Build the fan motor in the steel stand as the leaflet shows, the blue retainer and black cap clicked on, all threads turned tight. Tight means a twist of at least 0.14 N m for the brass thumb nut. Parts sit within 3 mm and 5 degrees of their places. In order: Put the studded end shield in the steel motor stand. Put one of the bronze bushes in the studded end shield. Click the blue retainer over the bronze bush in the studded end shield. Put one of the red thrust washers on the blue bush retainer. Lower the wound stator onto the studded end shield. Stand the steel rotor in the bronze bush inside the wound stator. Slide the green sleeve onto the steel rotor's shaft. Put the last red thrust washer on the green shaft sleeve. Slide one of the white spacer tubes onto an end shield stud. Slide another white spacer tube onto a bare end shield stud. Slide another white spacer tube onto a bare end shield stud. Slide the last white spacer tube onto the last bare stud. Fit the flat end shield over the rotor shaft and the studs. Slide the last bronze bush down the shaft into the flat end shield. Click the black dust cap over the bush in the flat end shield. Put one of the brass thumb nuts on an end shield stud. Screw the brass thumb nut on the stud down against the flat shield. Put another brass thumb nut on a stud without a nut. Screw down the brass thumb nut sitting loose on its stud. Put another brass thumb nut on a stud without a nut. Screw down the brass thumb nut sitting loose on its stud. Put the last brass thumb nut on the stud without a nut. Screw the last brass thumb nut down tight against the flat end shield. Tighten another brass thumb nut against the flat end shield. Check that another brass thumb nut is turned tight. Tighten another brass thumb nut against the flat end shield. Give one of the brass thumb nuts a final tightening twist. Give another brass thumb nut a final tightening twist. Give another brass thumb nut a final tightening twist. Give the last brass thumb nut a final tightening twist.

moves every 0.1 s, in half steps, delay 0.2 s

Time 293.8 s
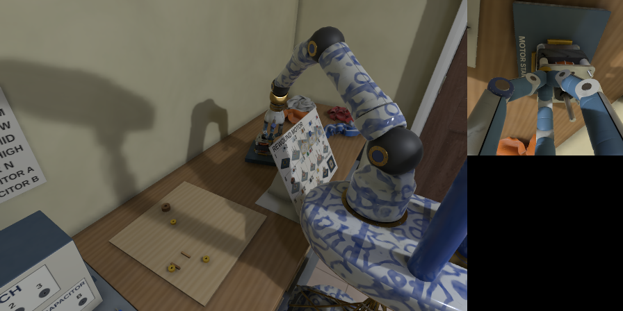C532 R544640515493599512434487574000t500495646i505505647m493504647e565530444

R500516498493614513500
R500516498492614515500
R500516498492616515500
R500516498492614515500
R499516498492616515500
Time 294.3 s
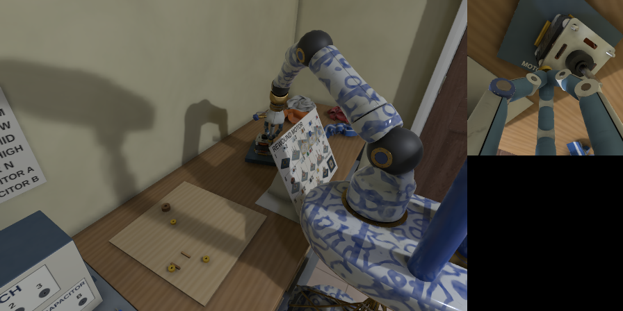C532 R544640515493599513536491593000t500495646i506505648m494505647e557531441

R499516498490614514500
R499516498492616515500
R499514498492616515500
R499514498492616515500
R499514498492614515500
